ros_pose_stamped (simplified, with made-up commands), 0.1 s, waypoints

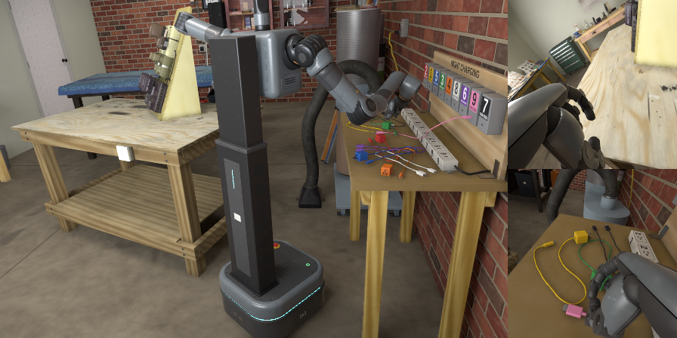R 572 -250 929, -27 34 -90, 89 45 -9, 0, tips 16 38 107, 24 51 108, 6 45 63, -14 43 56. L 182 523 1061, -5 17 -98, 81 -56 -14, 14, tips 17 -25 108, 26 -67 109, 6 -44 75, -13 -40 66. Base. Camera -971 -1144 1438, 58 72 -39, 76 -65 -8
right_pose: {position: {x: 0.5718, y: -0.2505, z: 0.9292}, orientation: {x: -0.518, y: -0.827, z: -0.074, w: 0.207}}
right_gripper: {position: 0.0000}
right_thumb: {thumb_x: 0.0163, thumb_y: 0.0383, thumb_z: 0.1067}
right_index: {index_x: 0.0243, index_y: 0.0507, index_z: 0.1080}
right_middle: {middle_x: 0.0056, middle_y: 0.0451, middle_z: 0.0632}
right_ring: {ring_x: -0.0136, ring_y: 0.0427, ring_z: 0.0560}
left_pose: {position: {x: 0.1823, y: 0.5232, z: 1.0610}, orientation: {x: -0.884, y: -0.458, z: -0.016, w: 0.089}}
left_gripper: {position: 0.0136}
left_thumb: {thumb_x: 0.0173, thumb_y: -0.0254, thumb_z: 0.1077}
left_index: {index_x: 0.0258, index_y: -0.0674, index_z: 0.1093}
left_middle: {middle_x: 0.0056, middle_y: -0.0437, middle_z: 0.0746}
left_ring: {ring_x: -0.0131, ring_y: -0.0403, ring_z: 0.0664}
base: {forward: 0.0000, left: 0.0000, turn_left: 0.000}

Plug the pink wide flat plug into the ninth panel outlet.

right_pose: {position: {x: 0.5688, y: -0.2508, z: 0.9250}, orientation: {x: -0.518, y: -0.827, z: -0.074, w: 0.207}}
right_gripper: {position: 0.0107}
right_thumb: {thumb_x: 0.0163, thumb_y: 0.0244, thumb_z: 0.1087}
right_index: {index_x: 0.0253, index_y: 0.0677, index_z: 0.1090}
right_middle: {middle_x: 0.0056, middle_y: 0.0431, middle_z: 0.0712}
right_ring: {ring_x: -0.0136, ring_y: 0.0417, ring_z: 0.0620}
left_pose: {position: {x: 0.1823, y: 0.5231, z: 1.0610}, orientation: {x: -0.884, y: -0.458, z: -0.017, w: 0.090}}
left_gripper: {position: 0.0134}
left_thumb: {thumb_x: 0.0172, thumb_y: -0.0256, thumb_z: 0.1077}
left_index: {index_x: 0.0262, index_y: -0.0684, index_z: 0.1093}
left_middle: {middle_x: 0.0056, middle_y: -0.0444, middle_z: 0.0745}
left_ring: {ring_x: -0.0133, ring_y: -0.0402, ring_z: 0.0665}
